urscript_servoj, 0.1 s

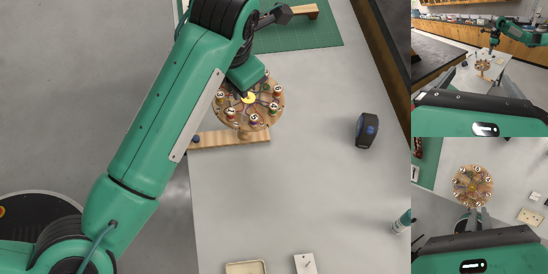R joints 74 -1 -52 65 -125 104 20, 711 58 269, 13 14 -98, 53 -85 -5, 10. L joints 17 57 22 107 -68 76 -46, 544 432 428, 56 -78 -29, -83 -53 -18, 110. Torso joints 672. Camera 626 -370 857, 3 50 -87, 99 -11 -2
servoj([1.2853, -0.0096, -0.9029, 1.1322, -2.1842, 1.8150, 0.3459]) # right
rq_move(232) # right
servoj([0.3038, 1.0035, 0.3811, 1.8590, -1.1866, 1.3280, -0.7984]) # left
rq_move(0) # left
set_torso([0.672])

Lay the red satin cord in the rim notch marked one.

servoj([1.3272, -0.1015, -0.9240, 0.9400, -2.1674, 1.8169, 0.3098]) # right
servoj([0.3043, 1.0038, 0.3807, 1.8615, -1.1866, 1.3270, -0.7965]) # left
